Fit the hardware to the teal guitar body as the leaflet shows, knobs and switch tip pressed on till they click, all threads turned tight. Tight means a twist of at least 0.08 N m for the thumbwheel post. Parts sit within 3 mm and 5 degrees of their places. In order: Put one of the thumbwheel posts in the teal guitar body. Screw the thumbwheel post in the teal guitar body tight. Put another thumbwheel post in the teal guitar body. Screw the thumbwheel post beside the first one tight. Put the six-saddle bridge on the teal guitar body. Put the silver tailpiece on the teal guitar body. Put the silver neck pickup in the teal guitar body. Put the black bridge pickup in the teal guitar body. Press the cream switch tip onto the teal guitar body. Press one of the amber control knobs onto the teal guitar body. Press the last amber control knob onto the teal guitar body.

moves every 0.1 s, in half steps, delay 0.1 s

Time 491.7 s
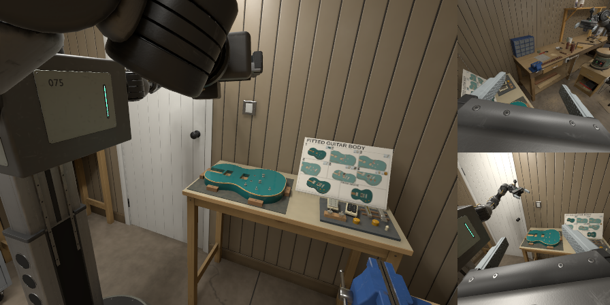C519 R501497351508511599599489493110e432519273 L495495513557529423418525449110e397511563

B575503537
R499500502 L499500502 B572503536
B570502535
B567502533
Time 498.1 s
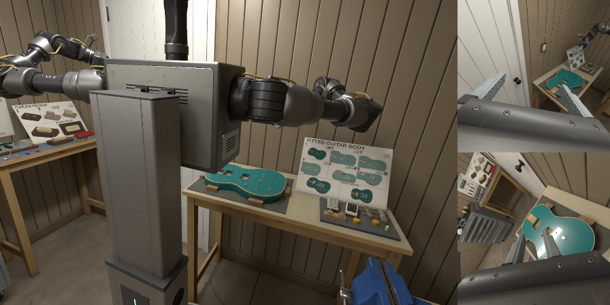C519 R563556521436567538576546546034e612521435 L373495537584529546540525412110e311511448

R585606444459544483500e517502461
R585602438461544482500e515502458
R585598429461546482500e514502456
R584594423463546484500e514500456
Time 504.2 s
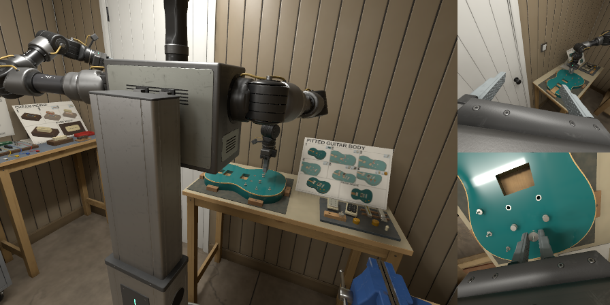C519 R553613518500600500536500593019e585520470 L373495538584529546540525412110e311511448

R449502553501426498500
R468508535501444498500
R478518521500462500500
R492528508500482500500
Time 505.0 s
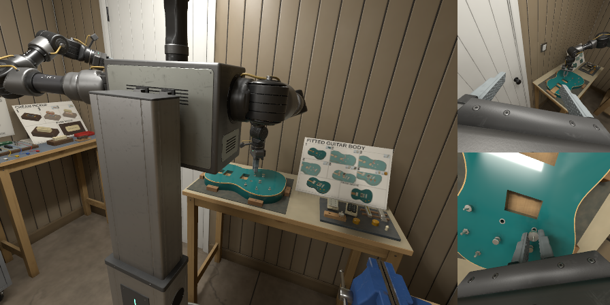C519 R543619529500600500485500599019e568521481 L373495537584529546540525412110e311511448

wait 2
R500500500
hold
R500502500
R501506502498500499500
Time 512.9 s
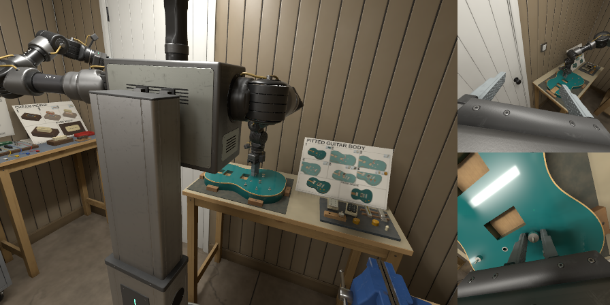C519 R544625529501600499562500578028e563520483 L373495537584529546540525412110e311511448

R501500498500430500481e504506499
hold
R502502501500500500500
R500500500500536500500
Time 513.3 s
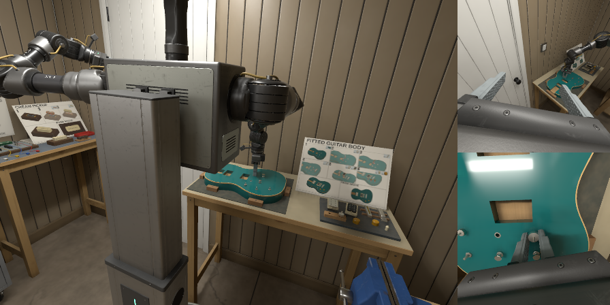C519 R544625529501600500517500599019e564520483 L373495537584529546540525412110e311511448

R500500500500564500500
R500500500500590500500
R500500500500608500500
R500500500502616501500
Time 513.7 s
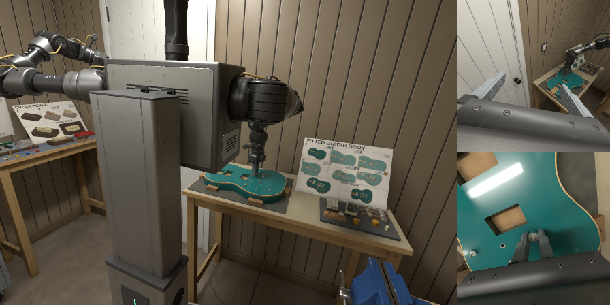C519 R544625529501600499559500581019e565522482 L373495537584529546540525412110e311511448

R499500502502618501500
R499500502500618500500
R499500502500618500500
R499500502502616501500
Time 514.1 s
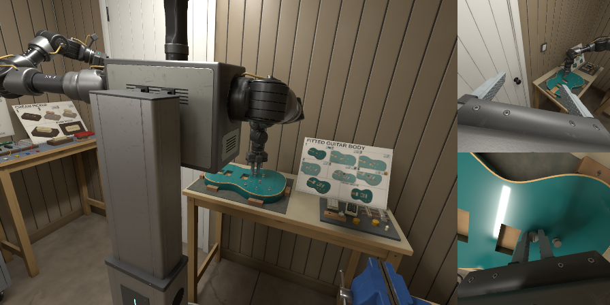C519 R544625529500600499599500514019e566528480 L373495537584529546540525412110e311511448

R501500502502618501500
R501500502500618500500
R501500502500618500500e502518494
R501500502500618500500e501512496
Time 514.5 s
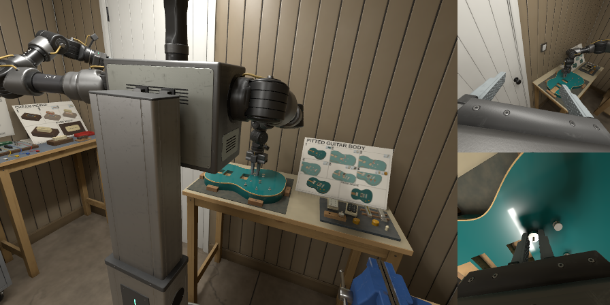C519 R544625529499600499580500440019e567534478 L373495537584529546540525412110e311511448

R501500502500618500500e502500499
R501500502500618500500
R501500502501618498500e500498500
R502500501501618498500e499496502
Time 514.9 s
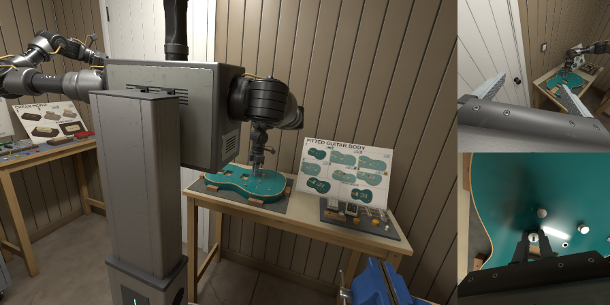C519 R544625529499600500513500401019e568535478 L373495537584529546540525412110e311511448

R502500501500616500500e502496501
R502500501500618500500e499500502
R502500501500618500500e500500500
R502500501500618500500e500498500
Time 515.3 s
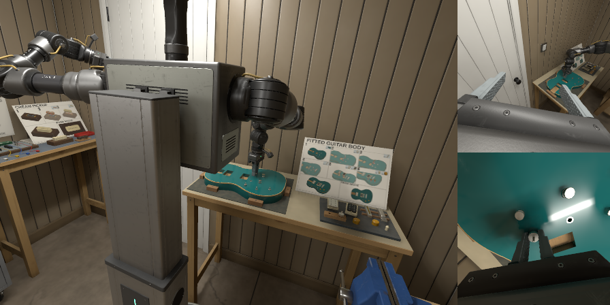C519 R544625529500600500439500421019e568535478 L373495537584529546540525412110e311511448

R502500501500618500500e500498500
R502500501500618500500e497502503
R502500501500614500500e497500503
R502500501500598500500
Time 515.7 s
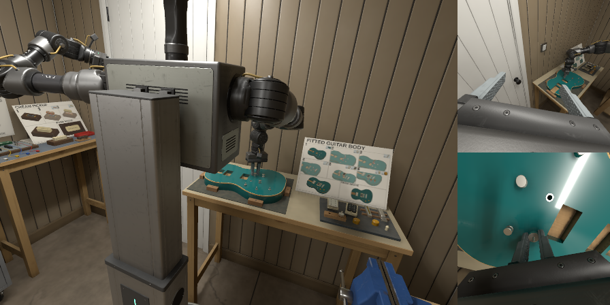C519 R544625529500600501401500488019e568535478 L373495537584529546540525412110e311511448

R502500501500572500500
R502500501500540500500
hold
hold
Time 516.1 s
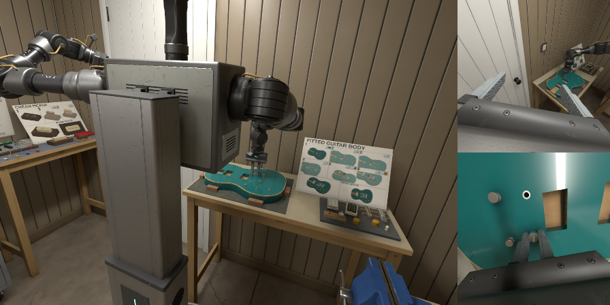C519 R544625529500600501405500530019e568536477 L373495537584529546540525412110e311511448

hold
R502500501500492500510
R500500500500482500509e499490504
R500500500500460500500
R500500500500434500500
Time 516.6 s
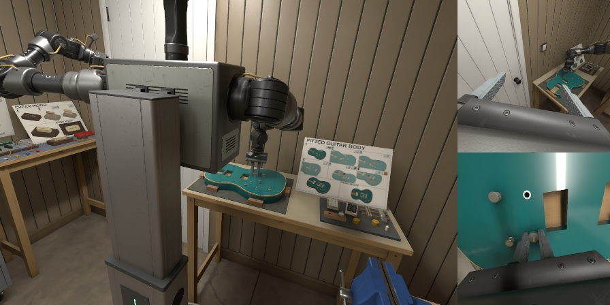C519 R544625529500600501404500527021e568536478 L373495537584529546540525412110e311511448

R500500500500408500500
R500500500500392500500
R501500498500384500500e500472506
R500500500500382500500
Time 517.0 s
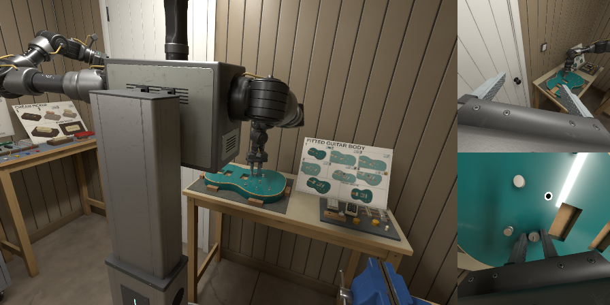C519 R544626529500600501404500472028e568533478 L373495537584529546540525412110e311510448

R500498500500380500500
R498500499500382500500
R501500498500382500500e494468509
R500500500500382500500
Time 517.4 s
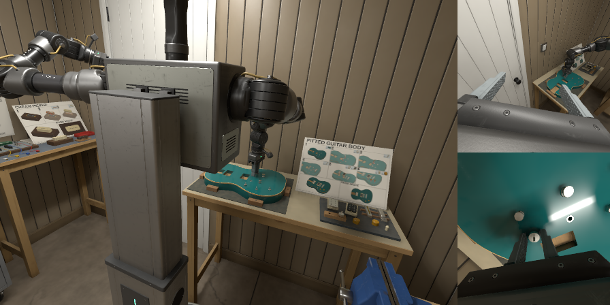C519 R544626529500600500444500417028e567527480 L373495537584529546540525412110e311511448

R500498500500382500500
R500498500500382500500
R502498501500382500500
R500500500500382500500e493488502
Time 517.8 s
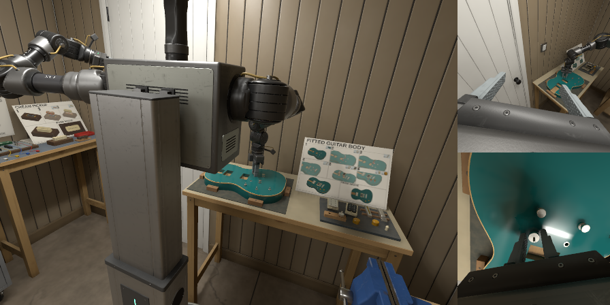C519 R544625529499600500529500404028e565522482 L373495537584529546540525412110e311511448

R500500500500384500500e499498498
R501500498500382500500e503504497
R501500498500382500500e500502500
R501500498500382500500e500502500
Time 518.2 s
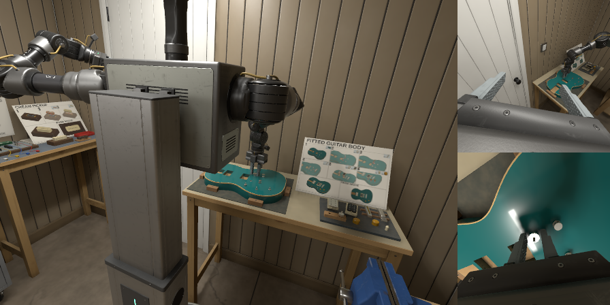C519 R544625529500600500583500444028e564520482 L373495537584529546540524412110e311511448

R500500500500382500500e498500501
R502500501500382500500e498498501
R500500500500384500500e498498501
R500498500500382500500e500500500
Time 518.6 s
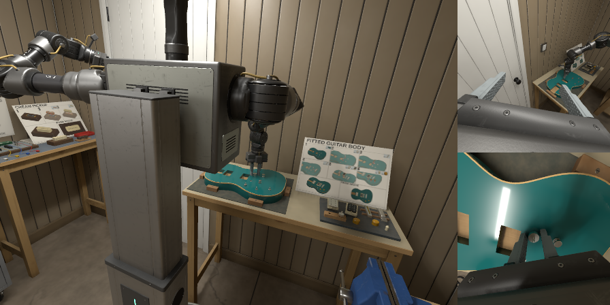C519 R544626529500600499596500530028e564520483 L373495537584529546540525412110e311511448

R500500500499382502500e501500498
R502502499500386500500e500498500
R502500501500404500500
R500498500500430500481e499500502
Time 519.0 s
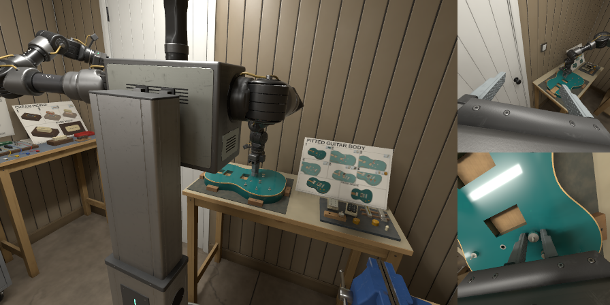C519 R544626529500600499546500589028e564520483 L373495537584529546540525412110e311511448

hold
R501502498500500500500
R500502500500536500500
R500502500500564500500
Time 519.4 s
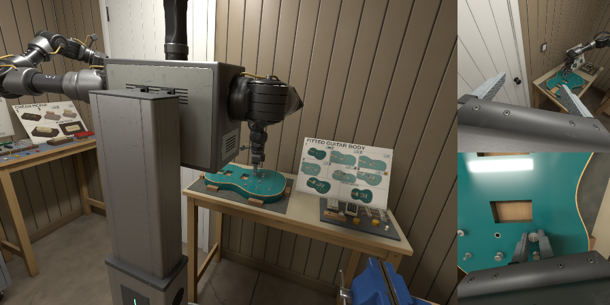C519 R544625529501600499519500598019e564520483 L373495537584529546540525412110e311511448

R500502500500592500500
R500502500500608500500
R500502500500618500500
R500502500500622500500
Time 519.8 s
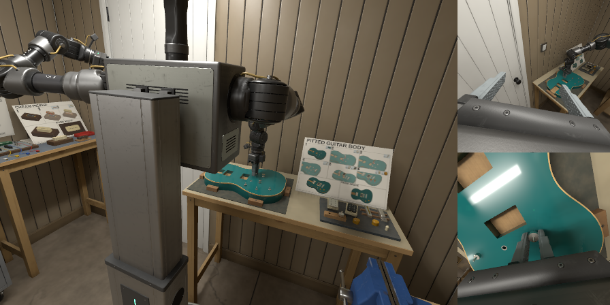C519 R544625529500600499566501575019e565524481 L373495537584529546540525412110e311511448

R500502500500622500500
R499502502500618500500
R499502502500618500500
R499502502500620500500
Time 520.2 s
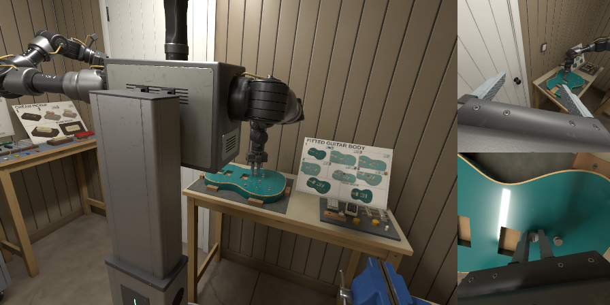C519 R544625529500600499600500506019e567530480 L373495537584529546540525412110e311511448

R501502502500620500500
R501502502500620500500e504518491
R502502501500620500500
R502502501501620498500e503502497
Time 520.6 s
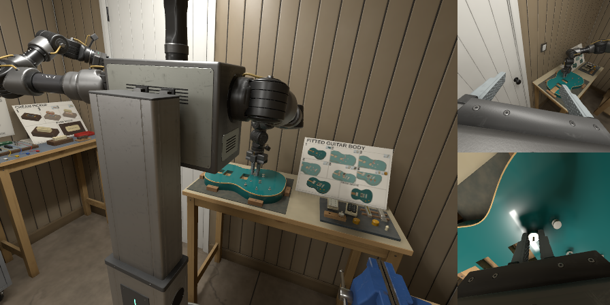C519 R544625529499600499580500441019e568534478 L373495537584529546540525412110e311511448

R501502502500620500500
R502502501500618500500e502494501
R502502501500620500500e499498502
R502502501500620500500
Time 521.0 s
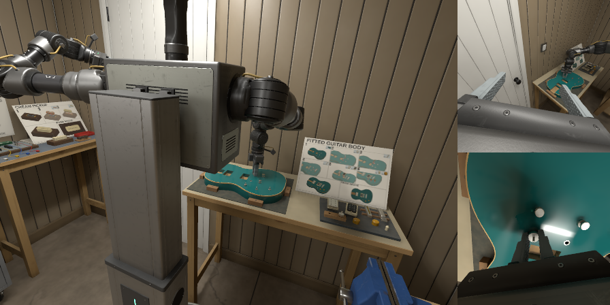C519 R544625529499600500504500400019e568535478 L373495537584529546540525412110e311511448

R502502501500618500500e500502500
R502502501500618500500e500498500
R502502501500618500500e497496503
R502502501500618500500e497500503
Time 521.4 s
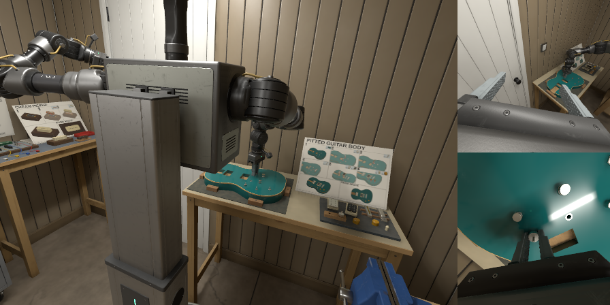C519 R544625529500600501431500427019e568535478 L373495537584529546540525412110e311511448

R502502501500618500500
R502502501500614500500e498500501
R502502501500598500500
R502502501500572500500
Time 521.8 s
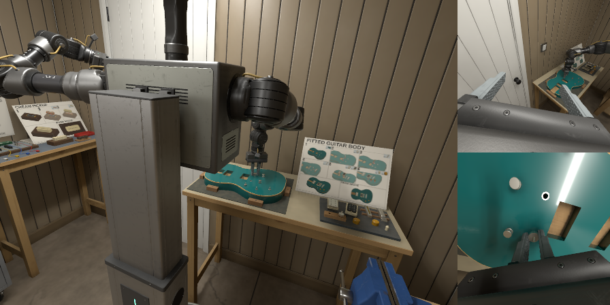C519 R544625529500600501400500497019e568536478 L373495537584529546540525412110e311511448

R502502501500540500500
R502502501500516500500
hold
hold
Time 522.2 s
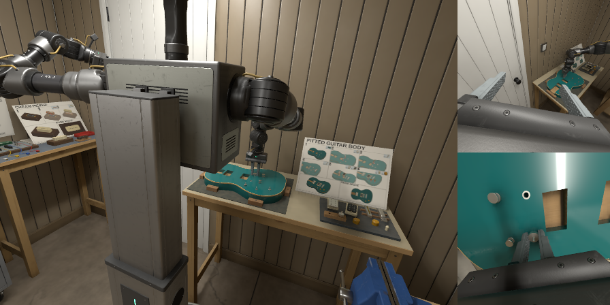C519 R544625529501600500405500531019e568536477 L373495537584529546540525412110e311511448

R502502501500492500510
R502502501500482500509
R502502501500460500500
R500502500500434500500e500480506
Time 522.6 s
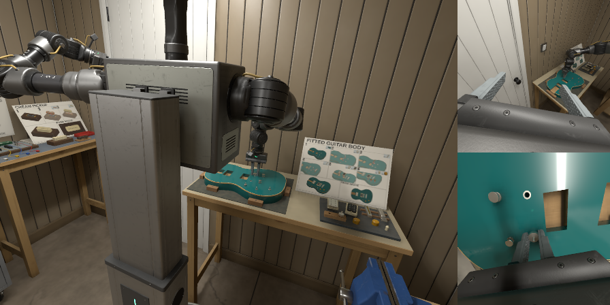C519 R544626529501600501404500526021e568536478 L373495537584529546540525412110e311511448

R498498499500410500500
R498498499500392500500
R500498500500384500500
R500500500500384500500
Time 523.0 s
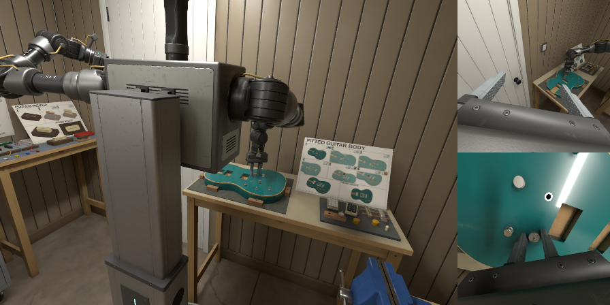C519 R544626529500600501402501482029e568532479 L373495537584529546540525412110e311511448

R500500500500382500500
R500500500500382500500e494468509
R500498500500382500500
R500498500500382500500
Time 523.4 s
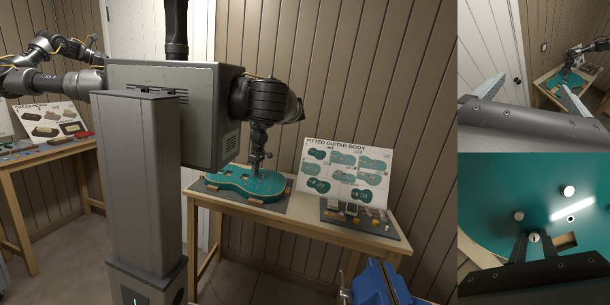C519 R544626529500600501452500412028e567528480 L373495537584529546540525412110e311511448

R501500498500382500500
R500500500500382500500
R502500501500382500500
R500500500500382500500e493486502
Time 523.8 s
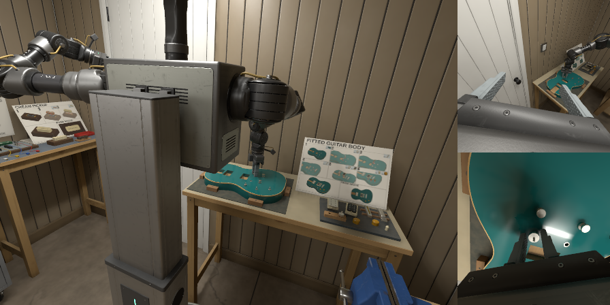C519 R544626529499600500528500404028e565522482 L373495537584529546540525412110e311511448

R501500498500382500500e498496501
R501500498500384500500e500502500
R502498501500382500500e501502498
R500500500500382500500e498502501
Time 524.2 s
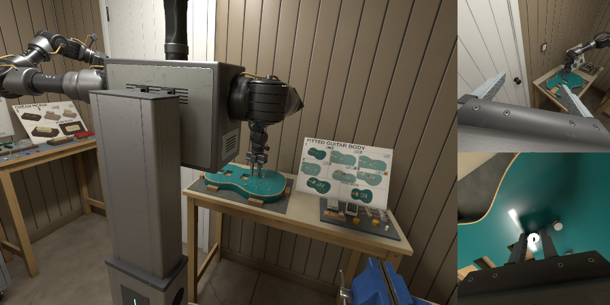C519 R544626529500600499583500444028e564520482 L373495537584529546540525412110e311511448

R500500500500382500500e498498499
R500500500500382500500e498498499
R502500501500382500500e501500498
R500500500500382500500e501500498
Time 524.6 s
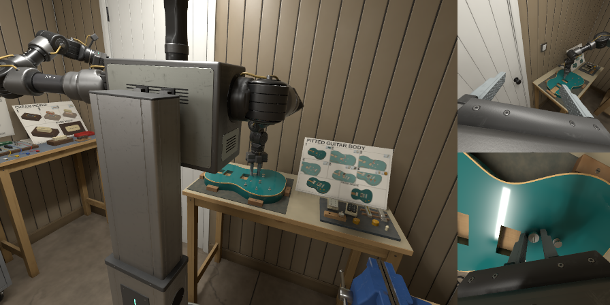C519 R544626529500600499595500530028e564520483 L373495537584529546540525412110e311511448

R501500498500382500500e500498500
R500500500500384500500e498494499
R502500501500404500500e497496503
R500500500500430500481e502504499
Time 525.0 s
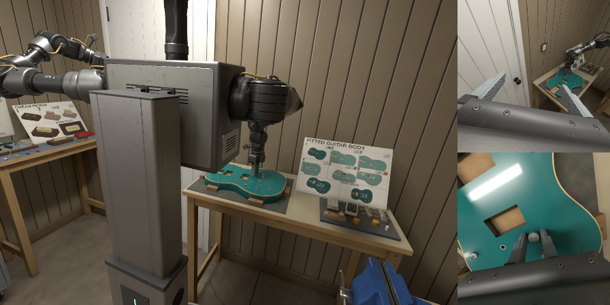C519 R544626529501600499554500584028e563520483 L373495537584529546540525412110e311510448

hold
R501500498499500502500
R502500501500536500500
R502500501500566500500
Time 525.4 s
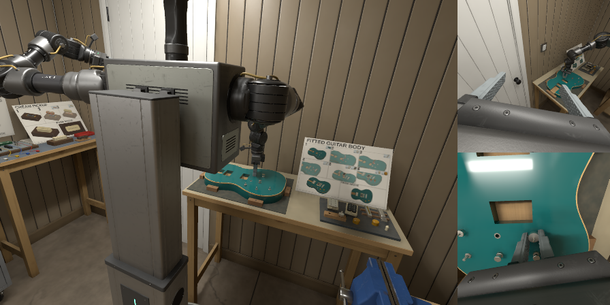C519 R544626529501600500517500599019e564521482 L373495537584529546540525412110e311511448

R502500501500592500500
R502500501500606500500
R502500501500616500500
R502500501500618500500
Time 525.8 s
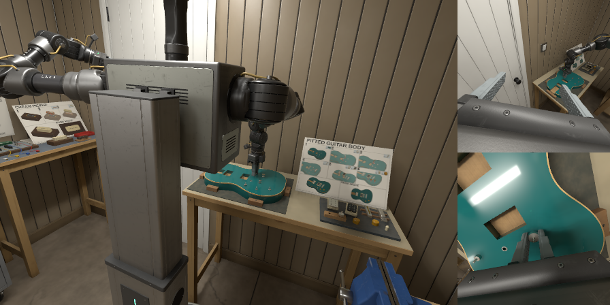C519 R544626529500600499567500574019e565525481 L373495537584529546540525412110e311511448

R500500500500618500500
R500500500500618500500
R500500500500618500500
R500500500500616500500
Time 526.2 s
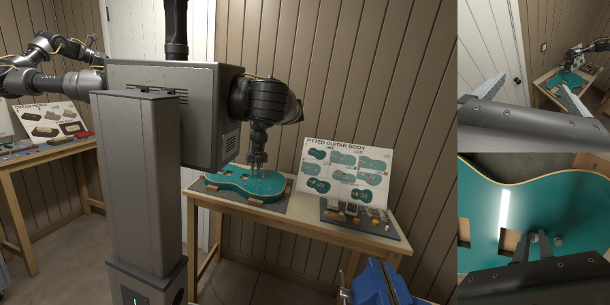C519 R544626529500600499600500504019e567530480 L373495537584529546540525412110e311511448

R500500500500618500500
R500500500500618500500e502518494
R500500500500618500500e501508498
R500500500500618500500e502500499
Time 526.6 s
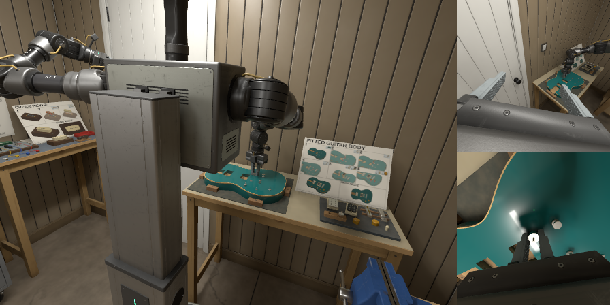C519 R544626529499600500574500432019e567535478 L373495537584529546540525412110e311511448

R500500500500618500500e502500499
R500500500500618500500e502500499
R500500500500618500500e500500500
R500500500500618500500e500502500
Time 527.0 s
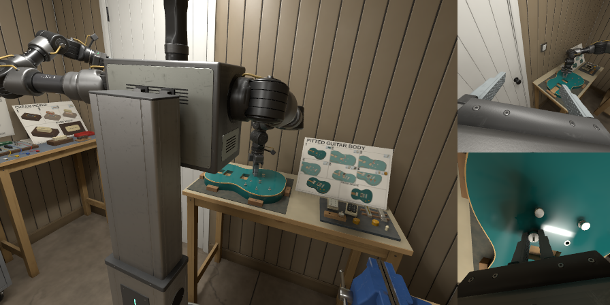C519 R544626529499600500503500400019e568535478 L373495537584529546540525412110e311511448

R502500501500618500500e500500500
R501500502500620500500e501500498
R501500502500616500500e501498498
R501500502500618500500e497498503
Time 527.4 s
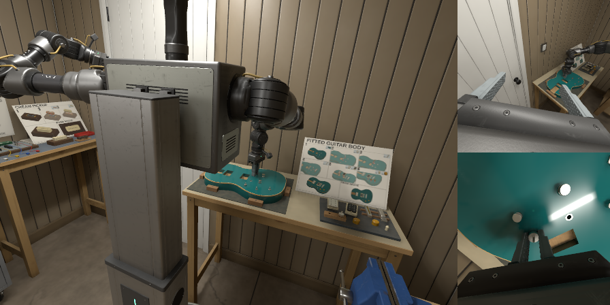C519 R544626529500600500431500427019e568535478 L373495537584529546540525412110e311511448

R501500502500618500500
R502500501500616500500e499496502
R502500501500598500500
R502500499500574500500
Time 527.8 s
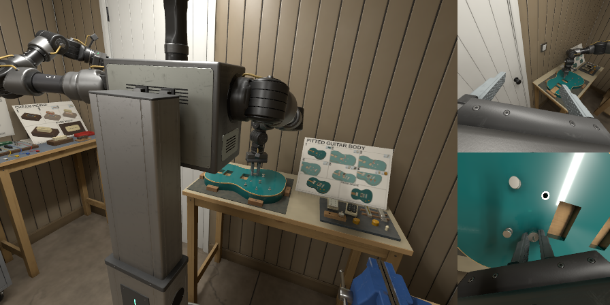C519 R544626529500600500400500497020e568536478 L373495537584529546540525412110e311511448

R500500500500542500500
R501500498500518500500
hold
hold
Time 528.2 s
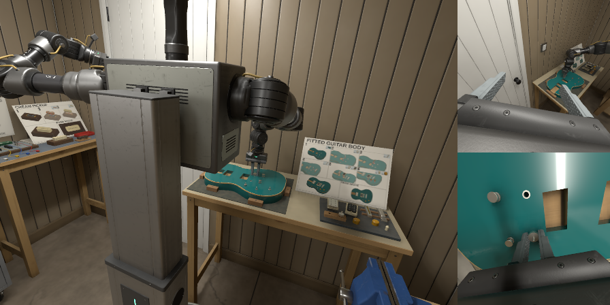C519 R544626529500600500405500530019e567536478 L373495537584529546540525412110e311511448

R500500500500500500510
R500500500500500500509
hold
hold
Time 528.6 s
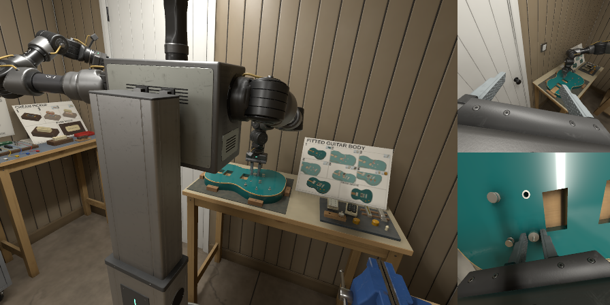C519 R544626529500600500405500530029e568536478 L373495537584529546540525412110e311511448

hold
R500490500
R500476500e508474502
R502456499500498500500e513450507
R508444494500494500500e522436504
